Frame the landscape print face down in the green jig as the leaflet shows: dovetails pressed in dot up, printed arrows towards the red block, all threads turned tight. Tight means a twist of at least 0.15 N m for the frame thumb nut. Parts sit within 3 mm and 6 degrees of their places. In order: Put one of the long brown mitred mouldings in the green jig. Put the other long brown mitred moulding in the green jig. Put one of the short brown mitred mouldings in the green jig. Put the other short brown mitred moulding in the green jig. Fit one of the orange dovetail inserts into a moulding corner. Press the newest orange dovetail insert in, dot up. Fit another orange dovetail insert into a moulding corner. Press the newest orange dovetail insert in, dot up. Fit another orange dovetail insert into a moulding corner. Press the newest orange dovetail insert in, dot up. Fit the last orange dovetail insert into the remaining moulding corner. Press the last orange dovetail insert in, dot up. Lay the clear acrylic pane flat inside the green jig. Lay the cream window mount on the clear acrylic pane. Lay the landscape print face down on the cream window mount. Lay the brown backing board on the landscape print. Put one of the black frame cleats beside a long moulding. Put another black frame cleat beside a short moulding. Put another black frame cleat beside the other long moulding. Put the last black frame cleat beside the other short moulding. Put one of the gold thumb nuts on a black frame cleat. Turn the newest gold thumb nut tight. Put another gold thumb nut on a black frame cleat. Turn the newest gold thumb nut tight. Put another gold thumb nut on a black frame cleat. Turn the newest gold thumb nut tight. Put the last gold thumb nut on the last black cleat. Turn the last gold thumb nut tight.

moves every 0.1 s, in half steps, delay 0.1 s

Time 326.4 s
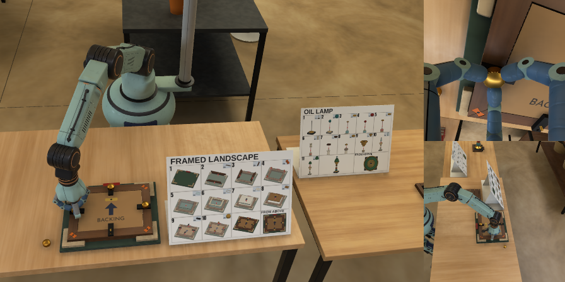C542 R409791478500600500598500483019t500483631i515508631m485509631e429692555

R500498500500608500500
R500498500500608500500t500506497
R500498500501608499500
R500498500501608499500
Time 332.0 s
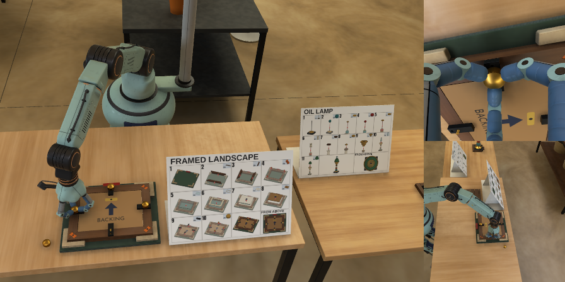C542 R409792478500600500554500584018t500483632i515508632m485509631e429692555

R500498500500572500500
R500498500500600500500
R500498500500612500500t500513491i482490485m518488486
R500498500500614500500t500515489i479489482m520487483
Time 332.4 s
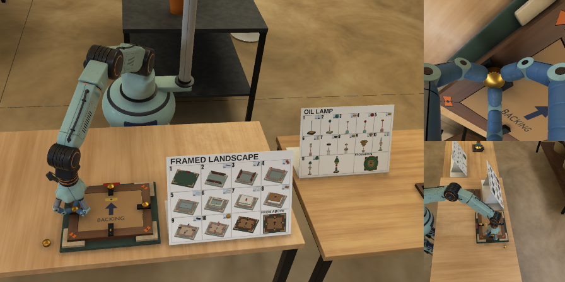C542 R409792478500600500592500540018t500483632i515508632m485509632e429692555

R500498500501616499500t500517488i478488480m522486481
R500498500501616499500t500518487i477487479m522485479
R500498500500616500500
R500498500500616500500t500517487
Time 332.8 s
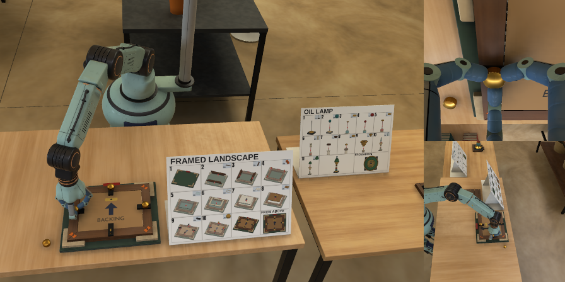C542 R409792478500600500589500455018t500483632i515508632m485509632e429692555

R500498500500618500500m522486480
R500498500500616500500
R500498500500614500500
R500498500499616499500
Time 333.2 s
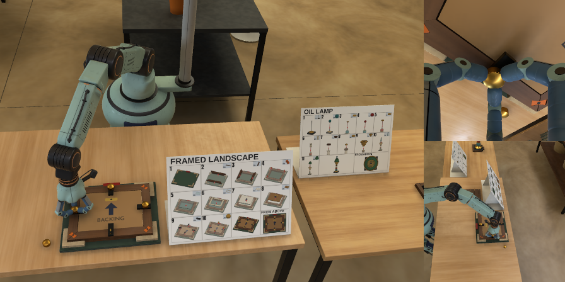C542 R409792478500600501522501402018t500483632i515508632m485509632e429692555

R500498500499616499500
R500496500501616499500
R500498500501616499500t500517488i478488480m521485481
R500498500500614500500
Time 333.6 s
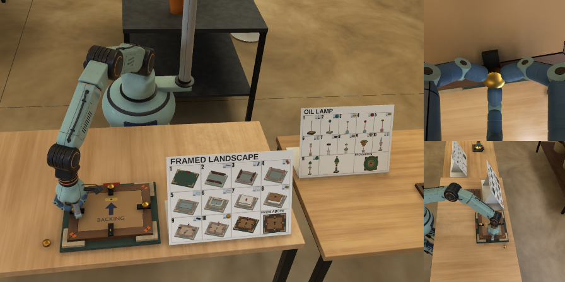C542 R409791478500600501439501421018t500483632i515508632m485509632e429693555

R500498500500604500500
R500498500500590500500t500515489i479489482m519486483
R500498500499574501500t500512492i483492487m514488488
R500498500499564501500
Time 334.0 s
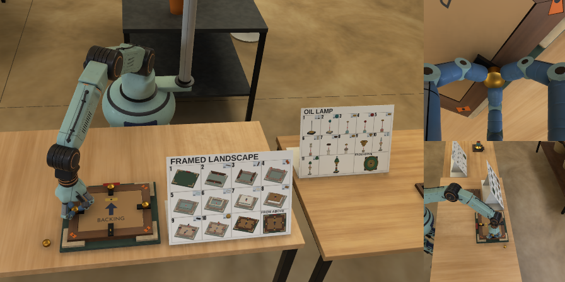C542 R409792478500600501401500483018t500483632i516507632m486509632e428693555

R500498500500558500500t500514490i480491484m516486485
R500498500500554500500t500516489i477491482m518485483
R500498500500542500500t500516488i476491480m518484482
R500498500500526500500
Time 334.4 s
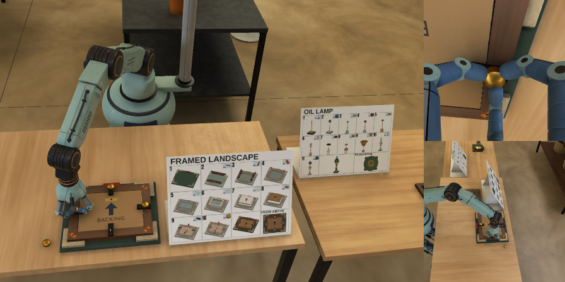C542 R409792478500600500403500524018t500483632i517506632m487510632e429692555

R500500500500496500500i475492480m517483482
Ri475493480
hold
hold
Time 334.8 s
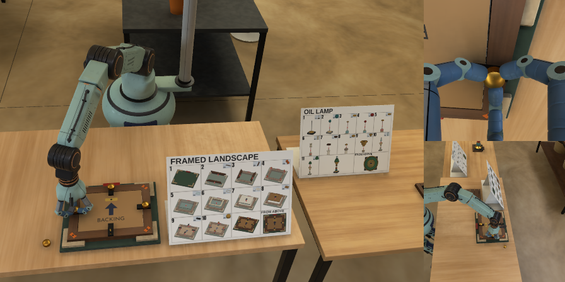C542 R409792478500600500403500525018t500483632i516506632m486510632e429692555

hold
Rt500513491i480492485m516487486
Rt500505497i491497496m506494496
Rt500499500i501500500m499500500
Rt500497500i502502500m497501500
Rt500495500i504503500m495502500
Rt500495500i503505500m495502500
Rt500497500
